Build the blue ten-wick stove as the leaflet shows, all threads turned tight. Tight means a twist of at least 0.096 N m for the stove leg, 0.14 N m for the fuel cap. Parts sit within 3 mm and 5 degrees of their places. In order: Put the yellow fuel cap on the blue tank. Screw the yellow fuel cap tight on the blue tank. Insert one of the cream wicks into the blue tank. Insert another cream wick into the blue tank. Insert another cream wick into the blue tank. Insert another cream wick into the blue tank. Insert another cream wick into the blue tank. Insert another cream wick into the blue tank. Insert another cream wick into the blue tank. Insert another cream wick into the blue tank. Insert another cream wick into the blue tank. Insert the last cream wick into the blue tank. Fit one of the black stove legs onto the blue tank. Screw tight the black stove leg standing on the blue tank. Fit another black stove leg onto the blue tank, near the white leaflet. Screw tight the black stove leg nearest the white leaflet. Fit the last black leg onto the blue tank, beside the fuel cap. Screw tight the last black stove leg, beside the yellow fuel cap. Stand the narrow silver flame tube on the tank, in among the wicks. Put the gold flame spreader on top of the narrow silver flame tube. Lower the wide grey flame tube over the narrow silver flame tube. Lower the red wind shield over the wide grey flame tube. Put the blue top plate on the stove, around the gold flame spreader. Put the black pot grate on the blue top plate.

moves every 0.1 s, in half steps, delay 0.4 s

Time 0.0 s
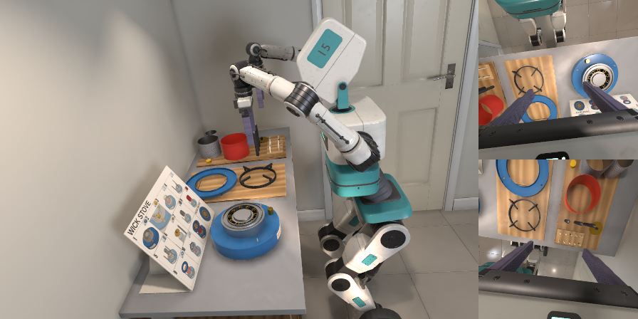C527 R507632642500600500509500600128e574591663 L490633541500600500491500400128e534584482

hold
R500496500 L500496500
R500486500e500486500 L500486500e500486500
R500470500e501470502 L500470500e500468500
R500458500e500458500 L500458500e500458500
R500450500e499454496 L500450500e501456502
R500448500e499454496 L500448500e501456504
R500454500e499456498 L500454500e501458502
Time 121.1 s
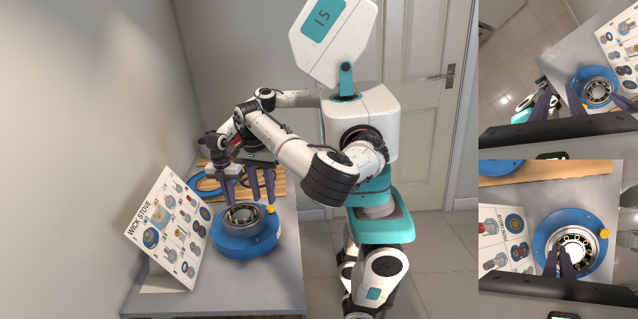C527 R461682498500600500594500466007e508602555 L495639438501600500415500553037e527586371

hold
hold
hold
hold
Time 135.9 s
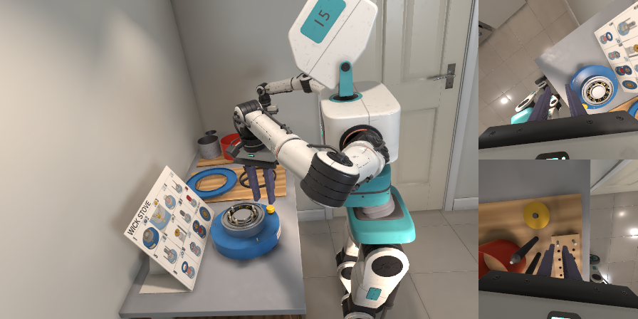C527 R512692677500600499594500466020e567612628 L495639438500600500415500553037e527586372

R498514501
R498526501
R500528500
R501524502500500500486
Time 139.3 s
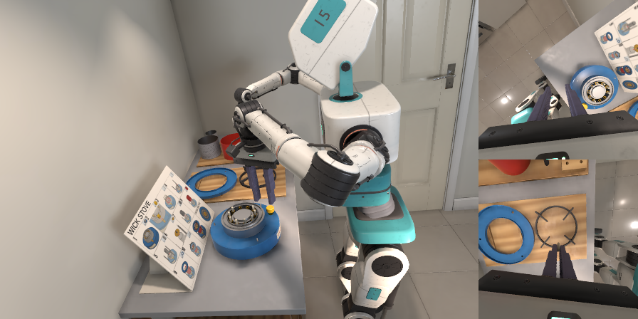C527 R486667573500600501594500467007e544595615 L495639438501600500415500553037e527585372

R467498373
R466500374
R465502372
R468506375
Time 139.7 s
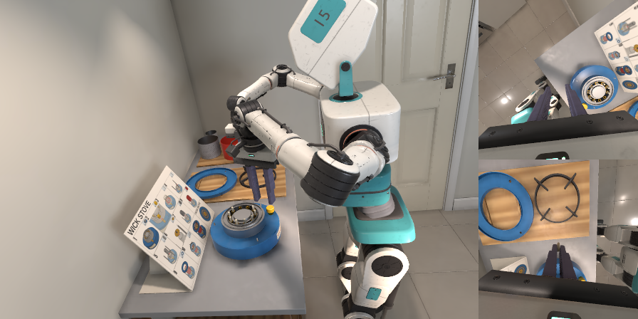C527 R479667545501600501594500466007e526591598 L495639438501600500415500553037e527585372

R472512391
R477522415
R484528452
R494530485
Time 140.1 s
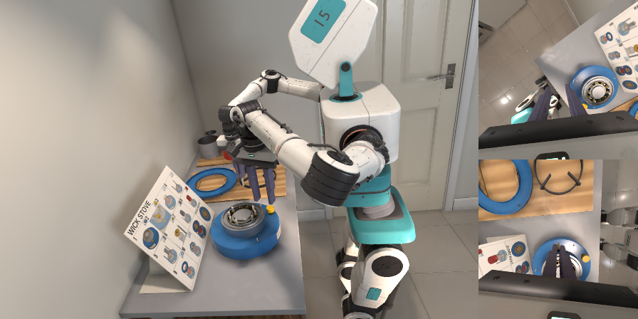C527 R472667517501600501594500466007e514592575 L495639438501600500415500553037e527585372

R498520501
hold
hold
hold
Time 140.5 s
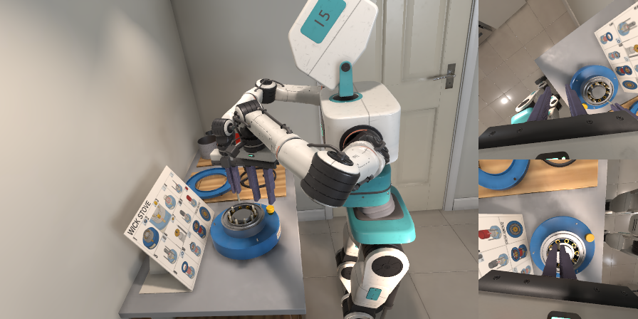C527 R468671502501600501594500467007e510596563 L495640438501600500415500553037e527585372

hold
R500514500
R499528498
R499544498
R500552500
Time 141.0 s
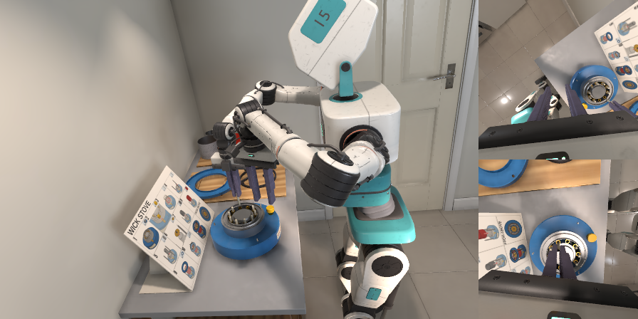C527 R468673502500600500594500467007e510597563 L495639438501600500415500553037e527585372

R502546499e497516499
R500532500500500500513
R500518500
hold
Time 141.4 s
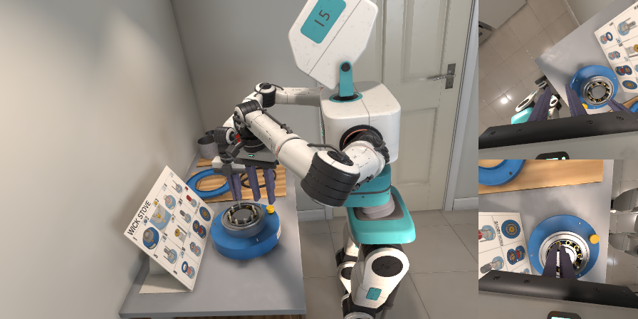C527 R468679502500600500594500466007e510600563 L495639438501600500415500553037e527585372

R500502500
hold
hold
hold
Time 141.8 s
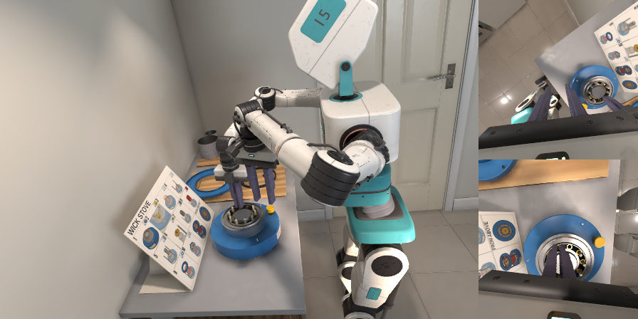C527 R468687502500600500594500466007e509603562 L495639438501600500415500553037e527585372

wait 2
R500482500
R502466506
R511460534
R522464564
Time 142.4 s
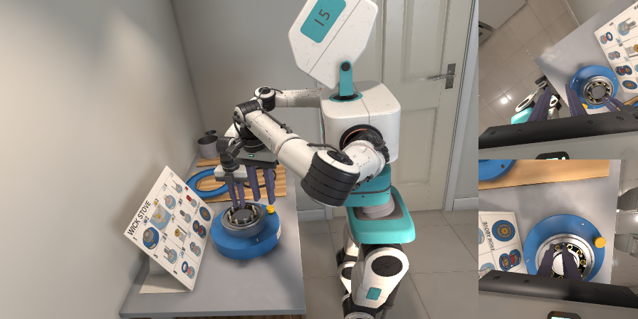C527 R468687502500600500594500466020e509603562 L495639438501600500415500553037e527585372

R529472594
R537482610
R540490618
R540494619e559490600
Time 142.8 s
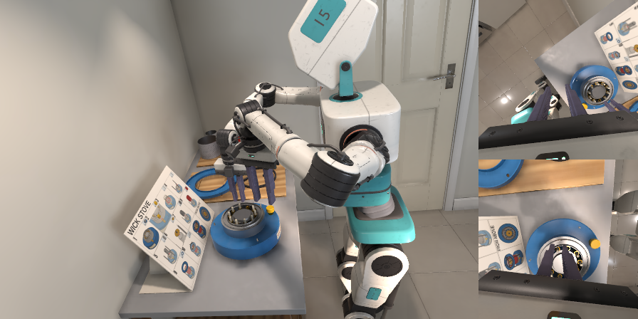C527 R470679509500600500594500466020e511598570 L495640438501600500415500553037e527585371

R541498621e568494596
R541502621e574498590
R539504620
R539504620
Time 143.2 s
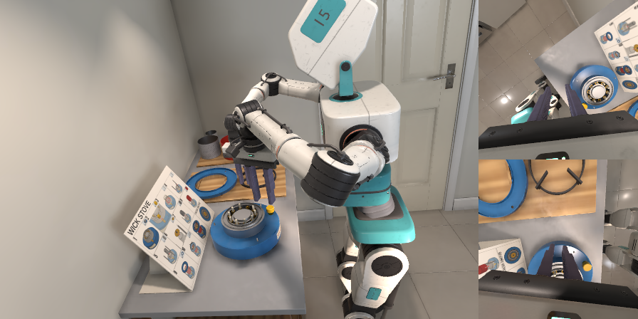C527 R477676530499600500594501466020e519596588 L495640438501600500415500553037e527585371

R540504619
R540506619
R540506618
R540508619
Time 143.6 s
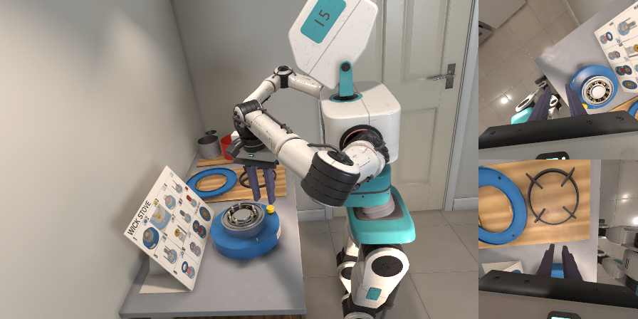C527 R487677560499600499594500466020e539596613 L495639438501600500415500553037e527585371

R539508620e587520533
R539508620e582518525
R540510618e577518518
R540512618
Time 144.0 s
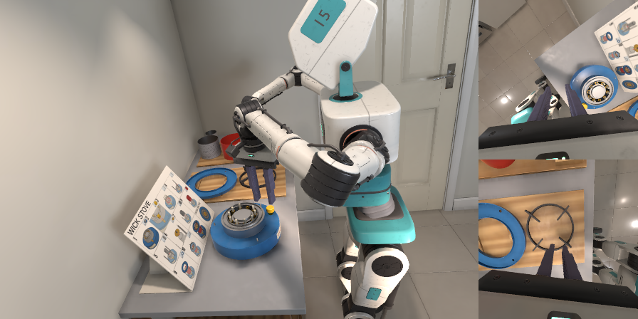C527 R495678586500600499594500467020e560602625 L495639438501600500415500553037e527585371

R538510618
R540512618
R540514618
R540514619
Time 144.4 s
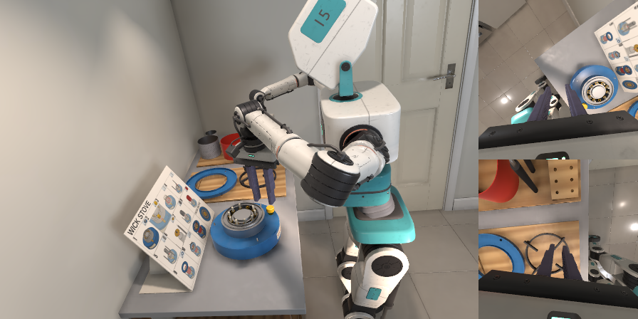C527 R503680609500600499594500466020e573605629 L495640438501600500415500553037e527585371

R538514618
R538516618
R537520616
R536522614
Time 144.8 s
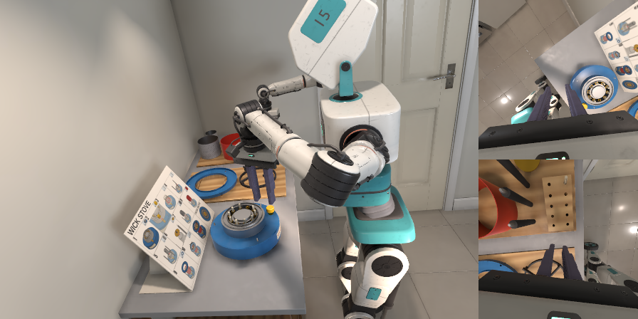C527 R511683635500600499594500466020e585610630 L495639438501600500415500553037e527585371

R531522599
R524522581
R514524548
R505524519
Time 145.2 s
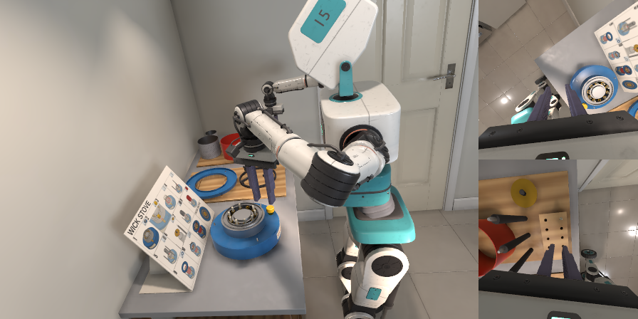C527 R520687664500600499594500466020e587611630 L495639438501600500415500553037e527585371

R500514504
hold
R497502499
hold
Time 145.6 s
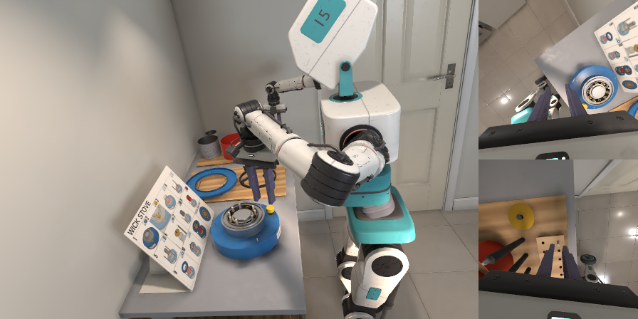C527 R524692675500600499594500466020e583612630 L495639438501600500415500553037e527585371

hold
hold
R500512500e495496498
R500524500e490498497
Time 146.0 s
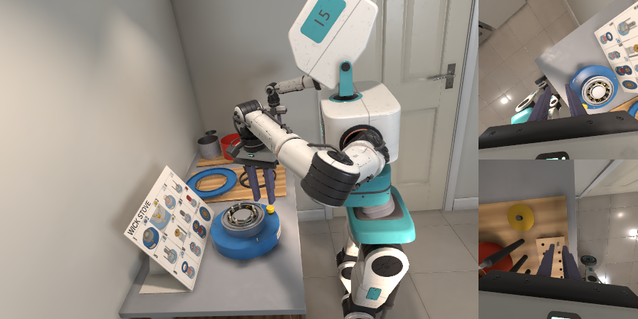C527 R524693676500600500594500466020e582612630 L495639438501600500415500553037e527585372

R498528501e490502497
R498524501500500500486e494506500
R500514500e496504500
R500508500e497500499
Re500500500
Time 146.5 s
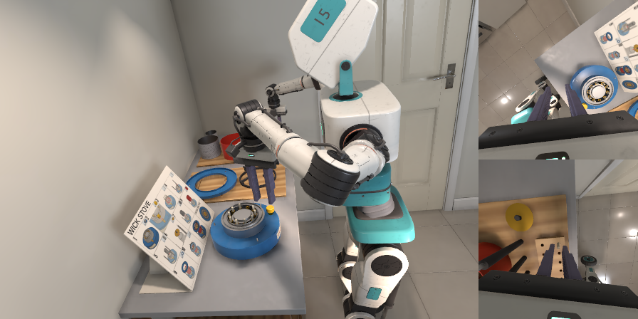C527 R524696676500600500594500466020e581611630 L495639438500600500415500553037e527585371

hold
hold
hold
hold
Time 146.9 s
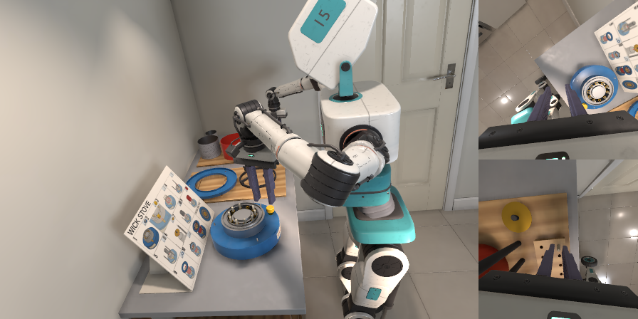C527 R524699676500600500594500466015e580612630 L495639438501600500415500553037e527585372

hold
R500480500
R500456500
R499428492
R495410481500498500500
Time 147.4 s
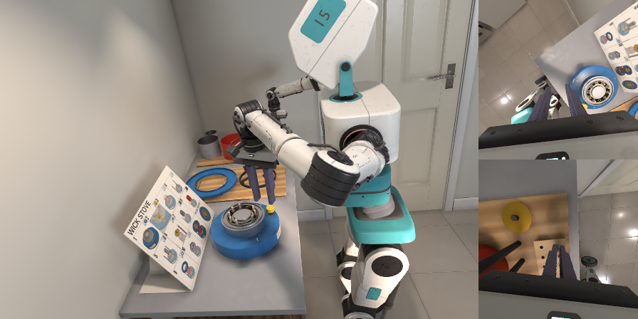C527 R524700676500600500594500466007e580612630 L495639438501600500415500553037e527585372

R486416450500496500500
R478434419500494500500
R471454393500494500500
R466468380497494499500
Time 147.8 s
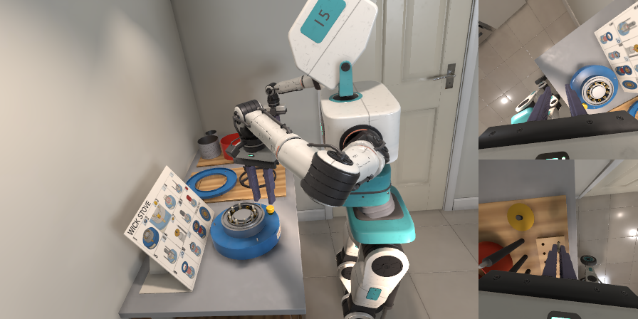C527 R524691675500600500594500466007e583611630 L495639438501600500415500553037e527585372

R463478373497494499500
R462484371
R462486369497496499500e476484498
R462488369497494499500e463476499
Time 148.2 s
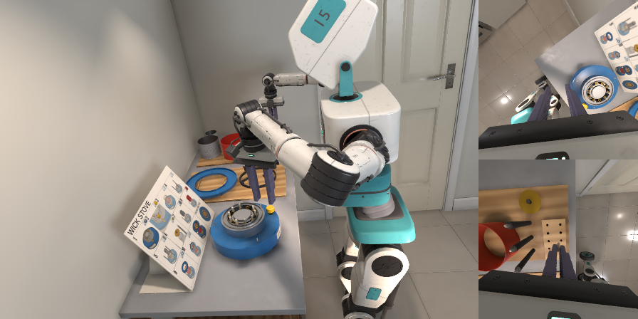C527 R519675659499600501595501470007e589611630 L495639438501600500415500553037e527585372

R462492369497494499500e454474498
R464494370497494499500e445474495
R464492370498494501500e434470490
R462494369496494501500e426468485
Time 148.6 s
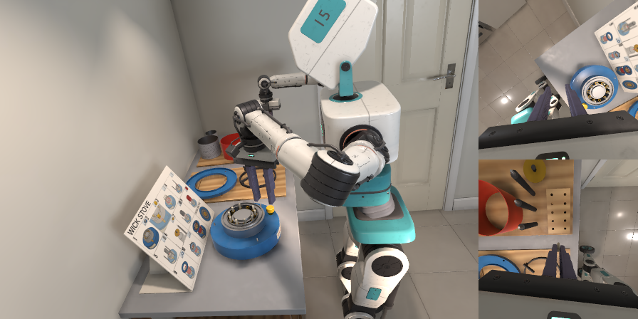C527 R512671632500600501596501474007e587609630 L495639438501600500415500553037e527585372

R464496368496494500500e417466478
R464496368497494499500
R462494369498496501500
R462496371498496501500
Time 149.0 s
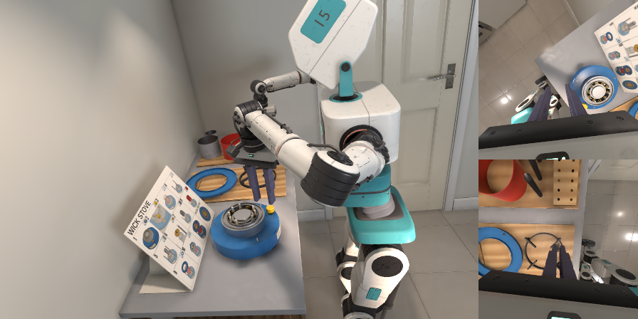C527 R503668601500600501598501478007e570601628 L495639438501600500415500553037e527585372

R462496371498494501500e405468440
R464498370498494501500
R462498371498494501500
R462498371
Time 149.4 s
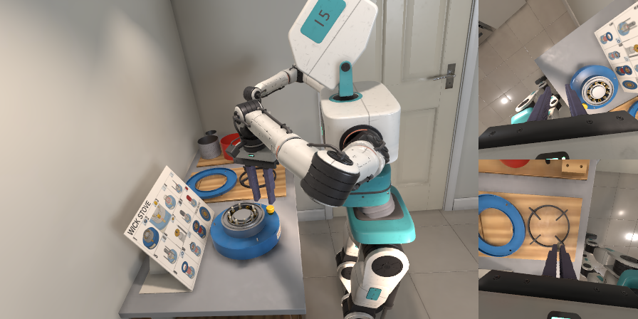C527 R496667576500600501598500482007e555596622 L495639438501600500415500553037e527585372

R463498373498494501500e422490405
R463500373498494501500e431492400
R463502373498494501500e439498395
R464506375
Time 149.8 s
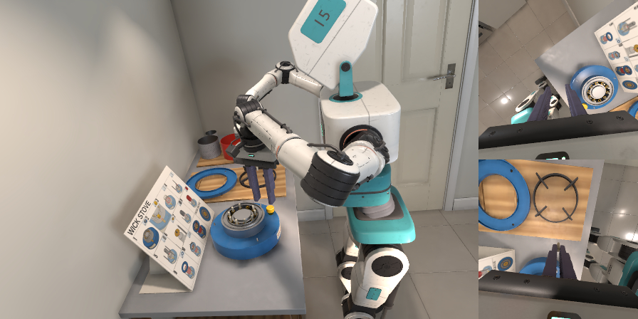C527 R488667544500600501599500486007e529590601 L495639438500600500415500553037e527585372

R467514390499496503500
R474520414497496503500
R484528452
R492530484
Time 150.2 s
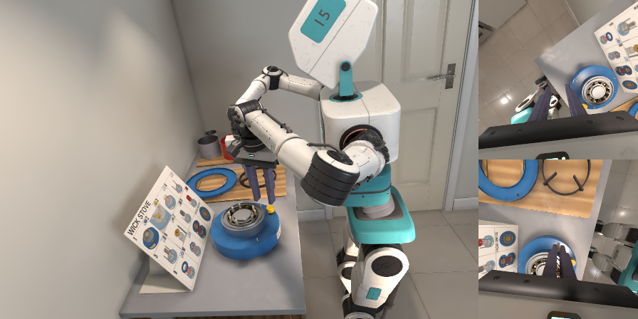C527 R480667517501600501600499490007e516589577 L495640438501600500415500553037e527585372

R497522499
hold
hold
hold
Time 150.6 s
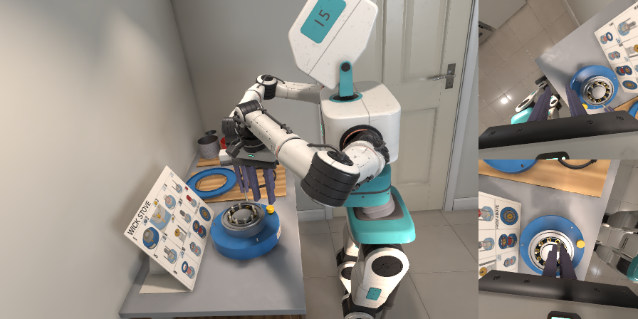C527 R476671501500600500600500492007e512592566 L495640438501600500415500553037e527585372

hold
R499512503
R501528502
R500546500
R500554500
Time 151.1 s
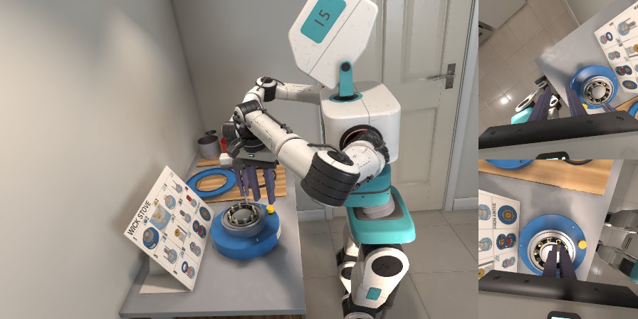C527 R476674501500600500600500492007e511594566 L495639438501600500415500553037e527585372

R500546500502500499500
R500532500500500500513
R500518500500500500500
hold
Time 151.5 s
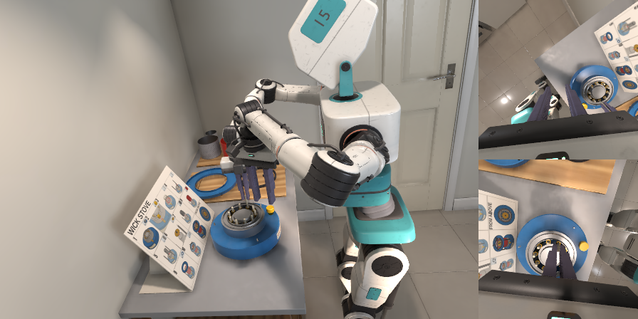C527 R476679501500600500600500492007e511597566 L495639438501600500415500553037e527585372

hold
R500500500
hold
hold
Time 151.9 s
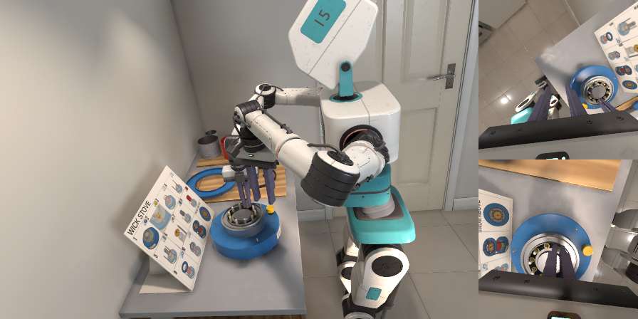C527 R476687501500600500600500492007e510601565 L495639438501600500415500553037e527585372

hold
hold
hold
hold
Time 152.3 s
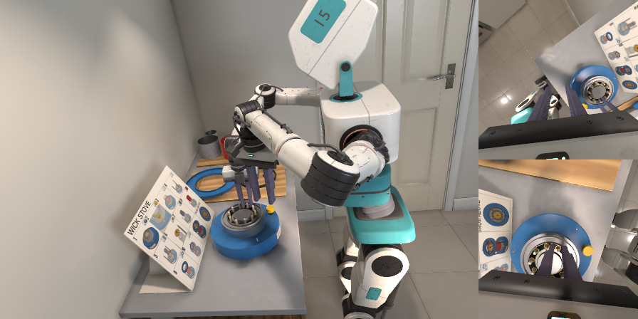C527 R476687501500600500600500492020e510601565 L495639438501600500415500553037e527585372

hold
hold
hold
hold
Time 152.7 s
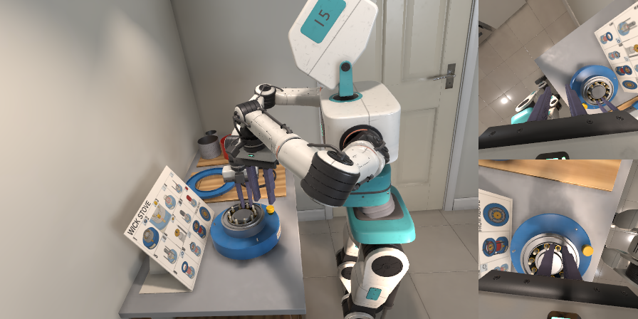C527 R476687501500600500600500492020e510601565 L495639438501600500415500553037e527585372

R500486500500494500500
R501470504500488500516
R504464528500484500500
R506468562500480500500
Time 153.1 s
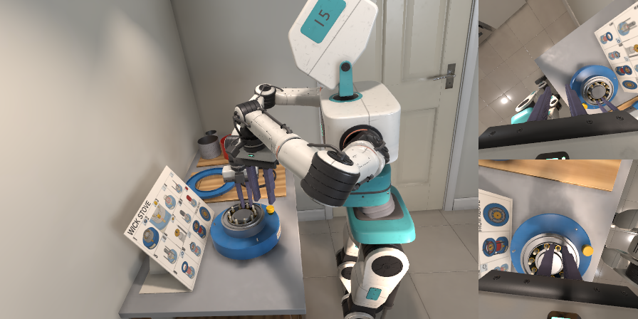C527 R476687501500600500600500492020e510601565 L495639438501600500415500553037e527585372

R509472593500478500500e528478579
R512474613500476500500e540480594
R513476621500476500500e550484599
R514478623501478497500
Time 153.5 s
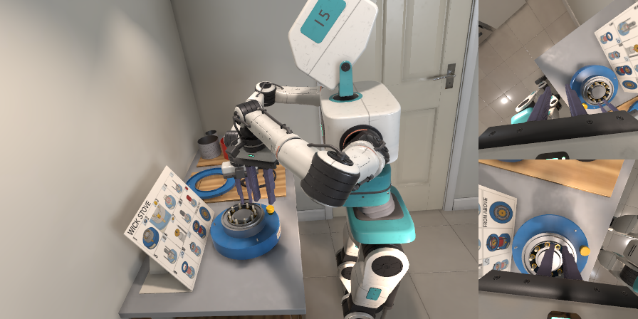C527 R476681505500600500600500502036e512597572 L495640438501600500415500553037e527585372

R513480621501478497500
R513482621502478499500
R512482624502478499500
R512484624502478499500
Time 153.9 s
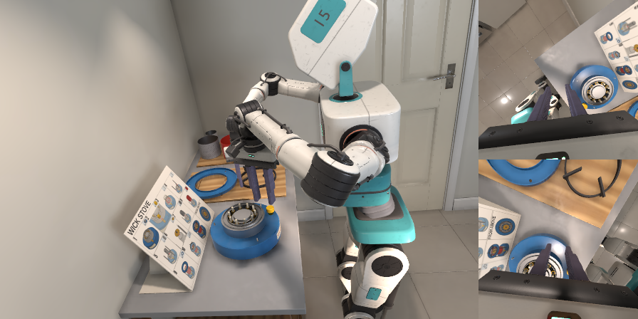C527 R478676526499600500598501517036e519594588 L495640438501600500415500553037e527585371

R513484621502476499500e568504556
R513486621502476499500e564502546
R513486621502478499500
R514488623501478497500
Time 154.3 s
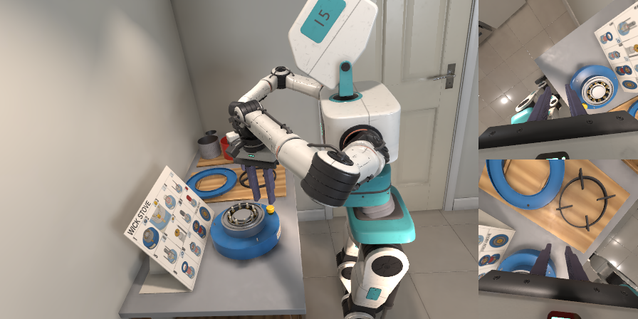C527 R481672553499600500594501533036e533595607 L495639438501600500415500553037e527585371

R512488624502476499500
R512488624502476499500
R513488621502478499500
R513490621502478499500
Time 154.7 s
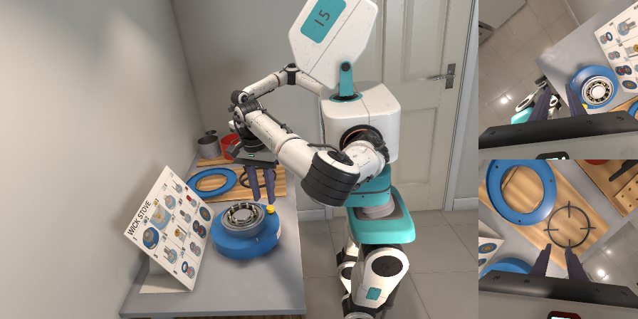C527 R483668580499600500587501549036e548597619 L495639438501600500415500553037e527585371

R512492624502476499500e527504509
R512492624502476499500e517498504
R511494622503476501500
R512498617503478501500
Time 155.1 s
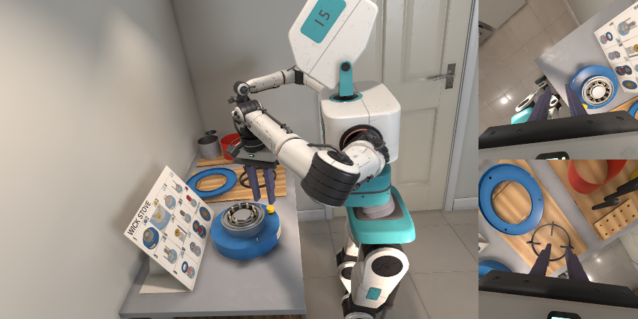C527 R486665610500600499576500565036e561601625 L495639438501600500415500553037e527585371

R511502603502482499500
R507508583502486499500
R503516548
R499520520
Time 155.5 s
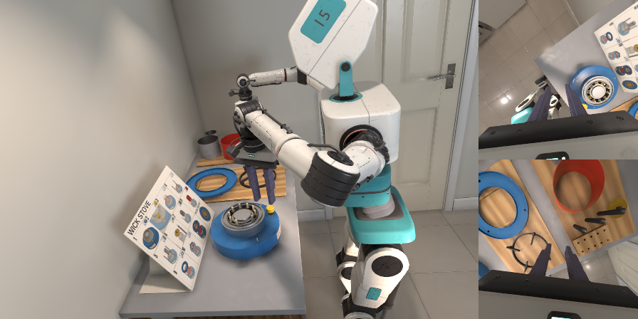C527 R488664634500600500565500576036e563601626 L495640438501600500415500553037e527585372

R500514504
hold
hold
R497500499
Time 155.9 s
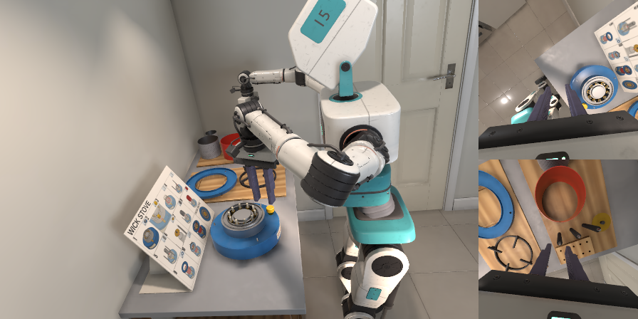C527 R490666651500600499557500582036e561602625 L495639438501600500415500553037e527585372

hold
hold
hold
R500510500
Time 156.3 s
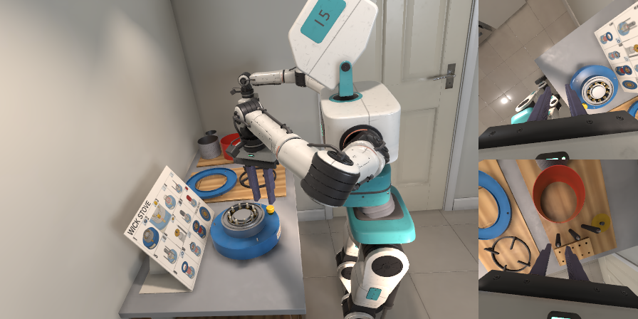C527 R490668652500600500557500582036e561603625 L495639438501600500415500553037e527585372

R498524501
R498542501
R498556501
R501560502
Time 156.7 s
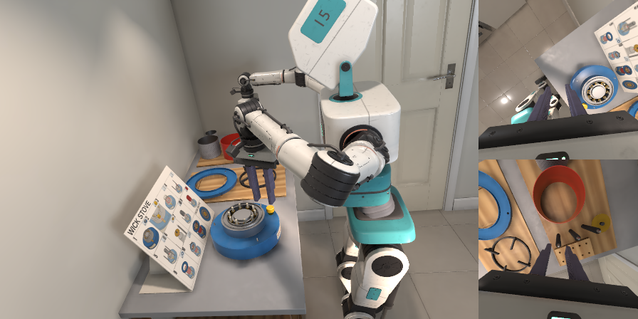C527 R490668652500600500557500582036e560603625 L495639438501600500415500553037e527585372

R501554502
R500540500
R499526498500498500471
R499514498
